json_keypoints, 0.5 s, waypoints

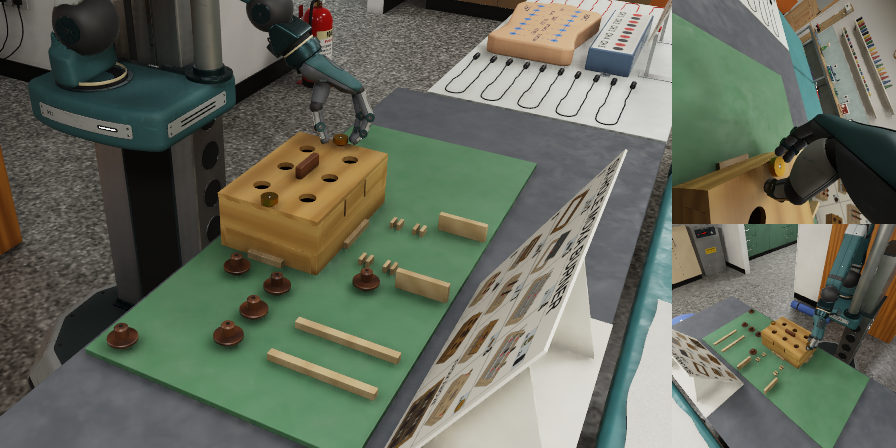R 7 481 120, 29 18 -94, -52 85 0, 34, tips 14 22 124, 24 71 126, 6 72 125. Base. Camera 1053 968 664, -77 -36 -53, -44 90 3
{"arm": {"points": [-27.8, 459.6, 232.7, 21.4, 457.8, 120.0, -6.6, 504.0, 120.0], "thumb": [14.4, 22.3, 124.1], "index": [23.5, 70.8, 125.7], "middle": [6.3, 71.9, 125.4]}, "base": [0.0, 0.0, 0.000]}

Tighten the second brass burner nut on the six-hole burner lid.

{"arm": {"points": [-28.1, 459.7, 233.1, 15.5, 466.0, 120.1, -2.5, 495.6, 120.1], "thumb": [15.4, 33.3, 124.1], "index": [23.6, 63.7, 125.8], "middle": [6.3, 64.3, 125.5]}, "base": [-0.2, 0.0, 0.000]}
